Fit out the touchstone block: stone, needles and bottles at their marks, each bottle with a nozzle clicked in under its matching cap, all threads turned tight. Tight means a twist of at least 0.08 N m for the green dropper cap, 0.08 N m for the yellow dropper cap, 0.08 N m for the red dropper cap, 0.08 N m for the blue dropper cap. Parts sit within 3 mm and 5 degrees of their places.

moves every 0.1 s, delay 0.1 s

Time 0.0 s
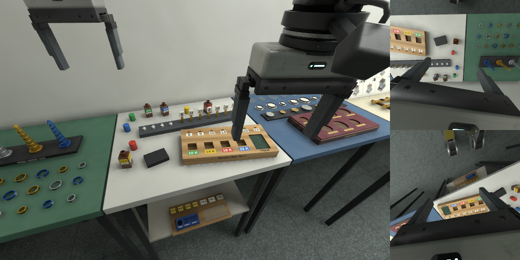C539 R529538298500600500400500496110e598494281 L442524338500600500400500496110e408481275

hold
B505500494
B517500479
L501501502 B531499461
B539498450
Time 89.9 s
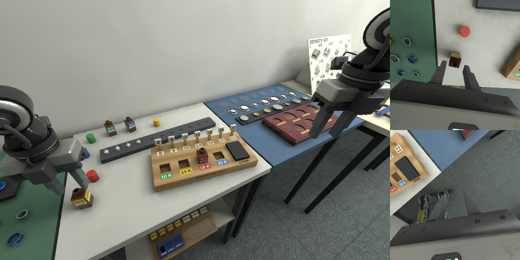C539 R574558321500600500600500504040e618510264 L425584301500600500595500530040e373516254

L500519500e499512503
L499517500e499506501
L500512500
L500506500
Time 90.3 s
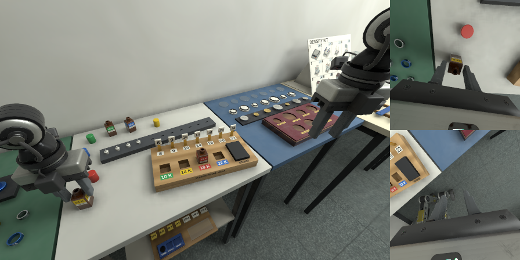C539 R574558321500600500600500504040e618510264 L425592301500600500595500530040e373519255

L500502500
hold
hold
L500500500500500500486
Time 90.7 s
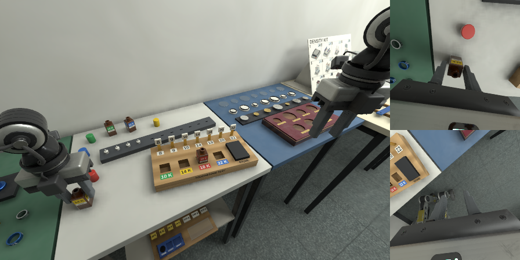C539 R574558321500600500600500504040e618509264 L425593301500600500595500530040e373519255

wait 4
L500500500500500500496
hold
hold
L501491500
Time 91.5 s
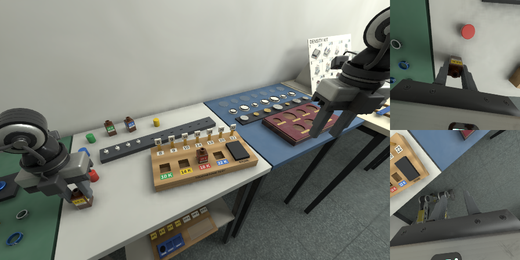C539 R574558321500600500600500504040e618509264 L425593301500600500595500530029e373519255

L503483501
L510478504
L518478508
L530484513
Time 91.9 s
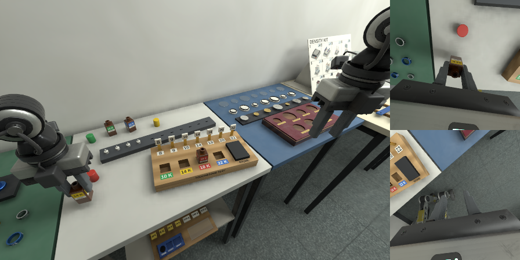C539 R574558321500600500600500504040e618509264 L429584303500600500595500530029e374516258

L540492517
L544496519e531484543
L545497519e534486540
L546498518501501500500e536490537
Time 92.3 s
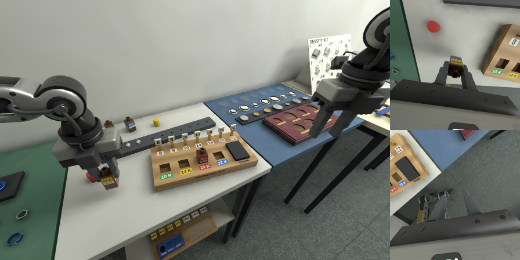C539 R574558321500600500600500504040e618509264 L448581311499600499595501530029e387510276

L546498519e537494534
L545498519e537496530
L545498519500500499500e540498527
L545498519e541499524
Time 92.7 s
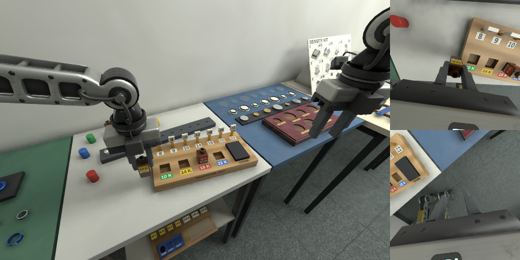C539 R574558321500600500600500504040e618509264 L468581319500600500596500529029e405507290

L545498519
L541498517
L535500514500501500500
L522505509
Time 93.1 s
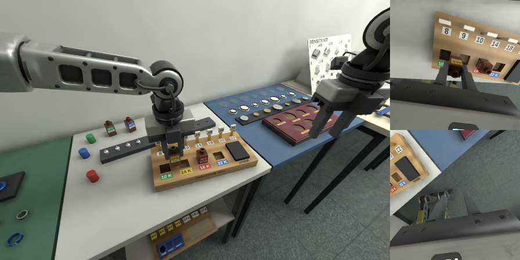C539 R574558321500600500600500504040e618510264 L486580327500600499596501529029e422509298

L510509504
L502506502
hold
L499500500
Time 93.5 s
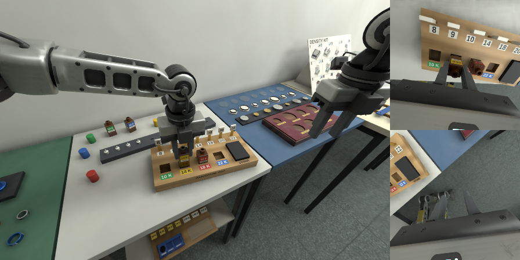C539 R574558321500600500600500504040e618510264 L489583328500600500596500528029e425510299

hold
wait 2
L501501500
L501503500
L501505500
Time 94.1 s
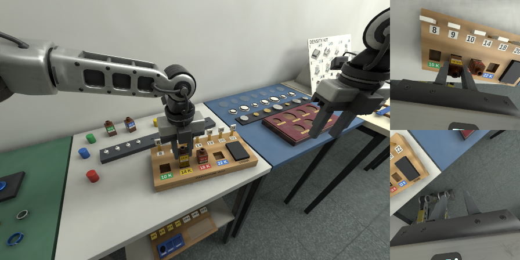C539 R574558321500600500600500504040e618510264 L489583328500600500596500528029e425511299

L500506500
L500505500
L500502500
hold
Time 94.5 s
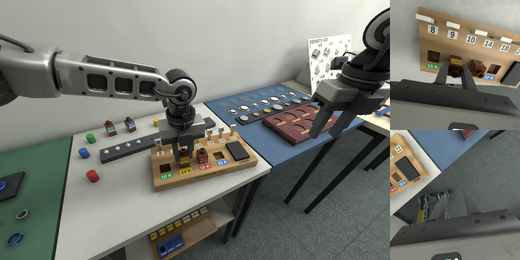C539 R574558321500600500600500504040e618510264 L489585328500600500596500528029e426512300

hold
L500506500
L500512500
L500510500
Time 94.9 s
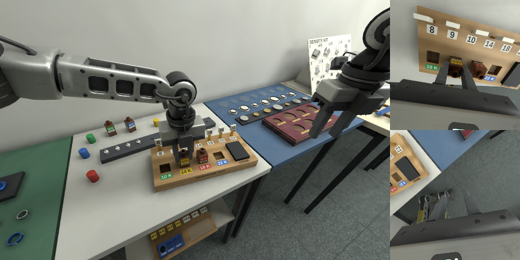C539 R574558321500600500600500504040e618510264 L489588328500600500596500528029e426513300

L500503500500500500511
L500500500
hold
hold
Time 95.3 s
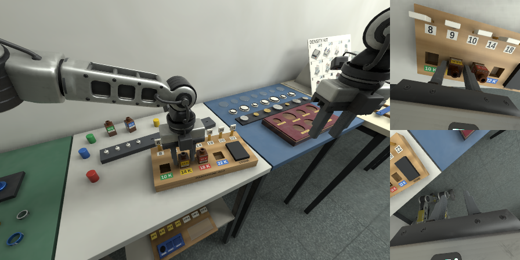C539 R574558321500600500600500504040e618510264 L489589328500600500596500528040e426514300

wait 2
L500490500
L500479500
L499467500
L497461502501499500500
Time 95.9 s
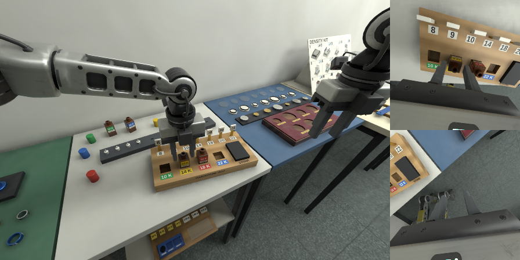C539 R574558321500600500600500504040e618510264 L489580328500600500596500528040e425510299

L487471512503496501500
L475487523504493503500
L465499531505492504500
L462503535507491504500
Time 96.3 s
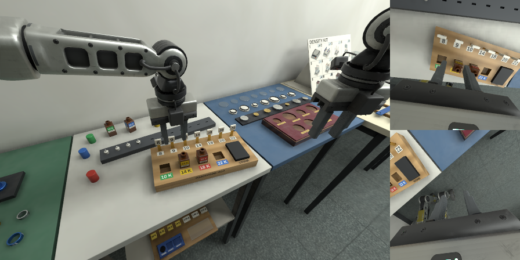C539 R574558321500600500600500504040e618510264 L479573337496600505593502537040e421506297

L461505535508490504500
L461505535507489505500e493500497
L461505535507489505500
L461504535507490505500
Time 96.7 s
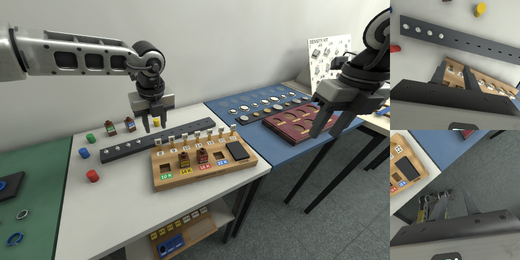C539 R574558321500600500600500504040e618510264 L462574352488598515586503551040e417507296

R500500500 L460505534507490505500
L460505534508490504500
L461505534508490504500
L462504534507490505500
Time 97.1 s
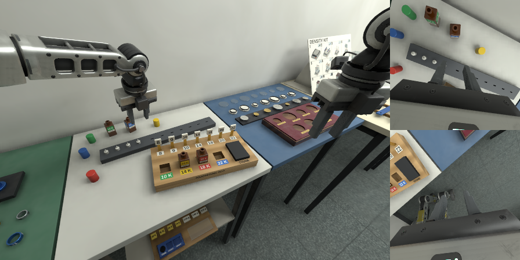C539 R574558321500600500600500504040e618510264 L444577367479595523576502565040e416510296

L464504531506491505500
L469505527506492504500
L480509517504495502500
L492510508502498501500
